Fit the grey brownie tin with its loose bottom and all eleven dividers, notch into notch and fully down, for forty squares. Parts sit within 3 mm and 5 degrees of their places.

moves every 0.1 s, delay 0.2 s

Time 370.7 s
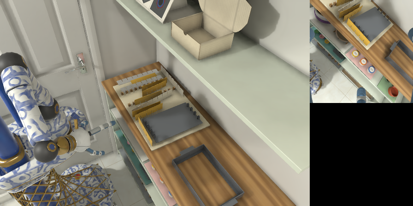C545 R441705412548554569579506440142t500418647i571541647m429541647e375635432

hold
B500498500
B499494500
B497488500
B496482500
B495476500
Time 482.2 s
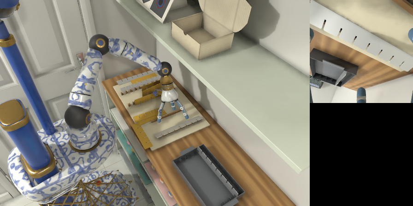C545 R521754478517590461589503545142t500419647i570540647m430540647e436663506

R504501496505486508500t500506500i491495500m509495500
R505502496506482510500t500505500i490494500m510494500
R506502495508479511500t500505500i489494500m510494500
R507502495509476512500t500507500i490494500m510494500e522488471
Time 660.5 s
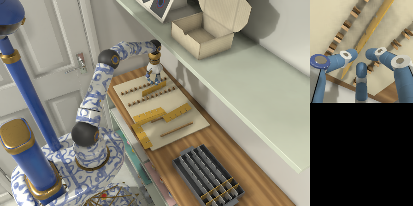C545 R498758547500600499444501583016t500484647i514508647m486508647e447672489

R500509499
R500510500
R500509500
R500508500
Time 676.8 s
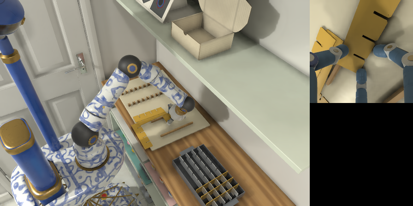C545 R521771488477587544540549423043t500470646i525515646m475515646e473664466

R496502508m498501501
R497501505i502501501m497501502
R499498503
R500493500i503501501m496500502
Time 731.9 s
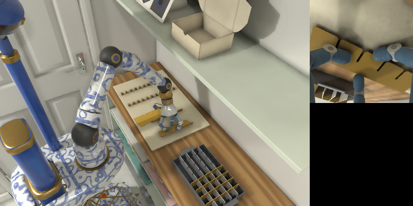C545 R520773470516591461591502542041t500474631i525512632m471512633e452661478

Rt500497503i506506505m500504503
R500500500t500496504i508507506m499505504
R500499501t500497503i508507506
R500498502t500493506i512509509m497503505
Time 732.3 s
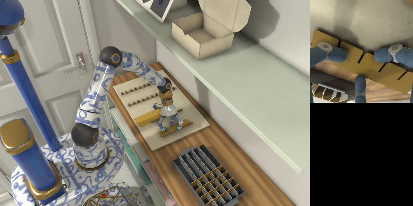C545 R520773470516591461591502542047t500468633i525514632m471516634e452661478

R500497503t500497502i510507505m500499500
R499495504t500493504i515510509m497500504
R499492505t500500501i513508506m499499501
R498487507t500497504i516509508m496501505
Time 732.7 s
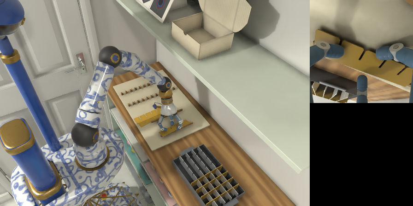C545 R520772470515591460591503542055t500464638i527516637m468520639e452660478

R497483509t500499503i514507505
R496478510i503501502
R495475510t500500501i493495498
R495475511t500499501i491494497
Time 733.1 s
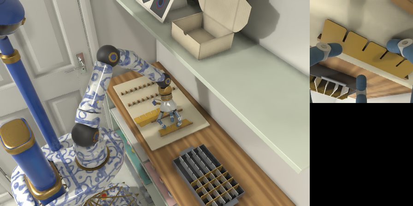C545 R519766473516590460591503542072t500460642i544527646m465520643e449658477

R496477510
R498485506i497498499
hold
Ri499499500
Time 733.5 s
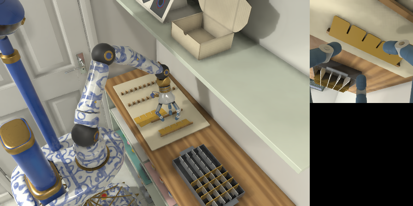C545 R517756477516590460591503542068t500459643i537522644m464520643e446654474

hold
hold
Rt500495502i505503502m495503502
Rt500481505i516509505m484510505
Rt500469505i527516505m476514505
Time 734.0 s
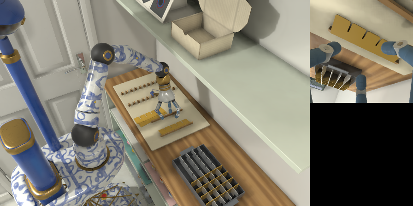C545 R517755478516590460591503542067t500458644i536521644m464520643e445654474

Rt500467501i528516501m471517501
Rt500479498i520512498m479512498
Rt500490497
Rt500496499
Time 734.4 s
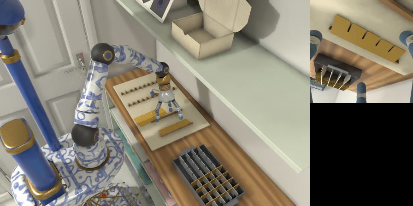C545 R517755478516590460591503542133t500424648i564537649m436537649e445654474

hold
hold
R500501500499497501500t500506500i498499500m503499500
R500501500499494502500t500512500i493496500m507496500
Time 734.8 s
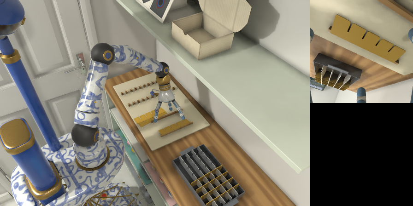C545 R517755478516590460591503542142t500417647i571541647m429541647e445654474

R501502500498490504500t500512500i491494500m510494500
R502502500497486505500t500509500i491495500m510494500
R502504500496482507500t500507500i491495500m510494500
R502504500495478508500t500505500i491495500m510494500
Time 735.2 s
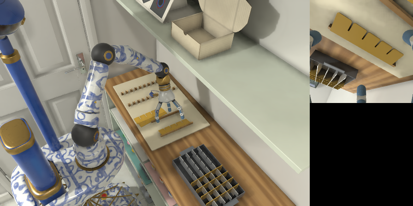C545 R517756478516590460586508551127t500429647i562536647m438536647e446654473

R502504500494475509500t500505500i491495500m510494500
R502504500494473510500t500505500i492495500m510494500
R502505500493472511500t500507500i491495500m510494500
R502505500493472511500t500508500i491495500m510494500
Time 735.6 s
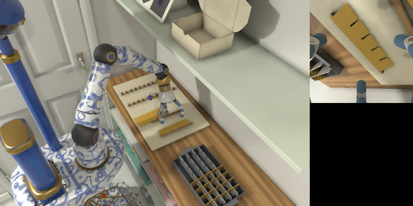C545 R518757478518589458563522574105t500437647i552530647m450529647e448654473

R502504501493472511500t500508500i491495500m510494500e505502500
R502504500493472511500t500508500i491494500m510494500
R502504500493473511500t500508500i490494500m511494500
R502505500493473511500t500508500i490494500m511494500
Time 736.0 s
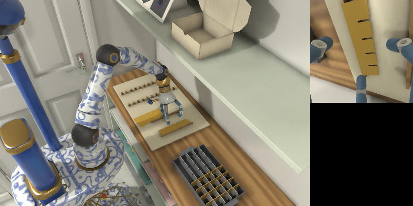C545 R519759478520588458530536589085t500445647i543525647m460523647e451654472

R503504500493474511500t500510499i489494499m505497499
R502504500493476510500t500512499i495497499m504497499
R502504500494480508500t500512500i495497500m502499500
R501503500495484506500t500505500i499499500m501500500
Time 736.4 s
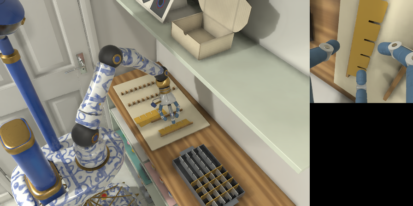C545 R520761478522587457488546588060t500455647i532518647m472516647e454654471

R501502500497489505500t500507498i487493496m512493496
R501502500498492504500t500502500i498499500m501499500
Rt500504499i495497499m504498499
Rt500514496i486492494m513493494
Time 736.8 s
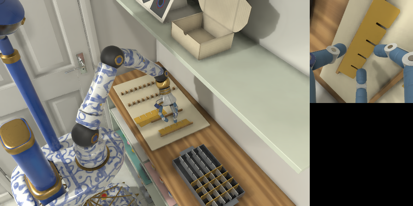C545 R521762478523587456461550578040t500467646i523513645m478513645e455655470

Rt500500501i502501500m498501501
Rt500498502i506504502m493504503
hold
hold
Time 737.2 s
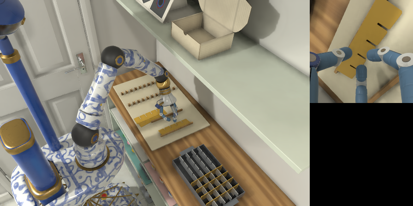C545 R521763478523587456459550576029t500473645i518510644m482510644e456655470

Rm498501500
Ri501500500
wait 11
R500503500
R500506501
R500508501500501500500
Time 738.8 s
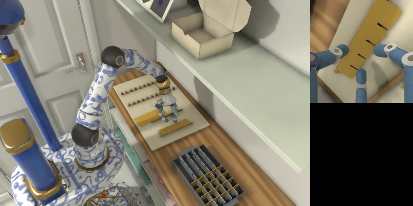C545 R521763478523587456459550577044t500470647i526515646m474515647e456655470

R500508501
R501510500500501500500
R501511499
R501511499
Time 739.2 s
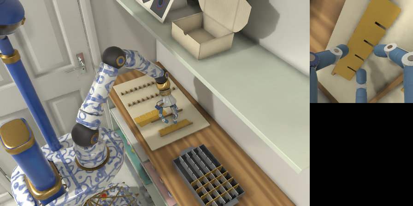C545 R521765479523587456460550577044t500470647i526515646m474515647e457657471

R500509499
R500505499
R501503498
R502502496
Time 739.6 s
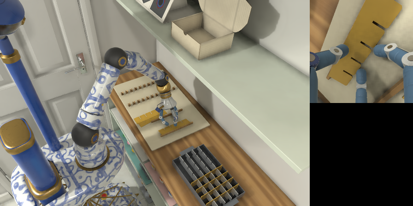C545 R521770478523587456460550577044t500470647i526515646m474515647e458659473

R503502494
R504502492i501501501
R504502491
R505502491
